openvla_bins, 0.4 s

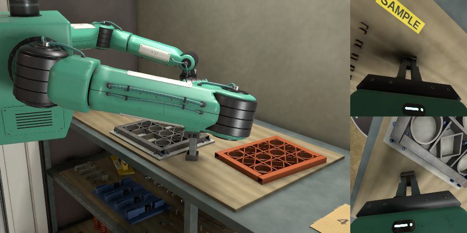R 56 117 1287, -2 95 33, 15 -32 94, 12. L 52 -24 1690, -1 94 33, 89 16 -43, 13. Base. Camera 1422, 1 -94 -33

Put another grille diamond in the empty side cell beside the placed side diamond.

128 114 123 128 128 128 35 128 125 127 128 128 128 36 128 128 128
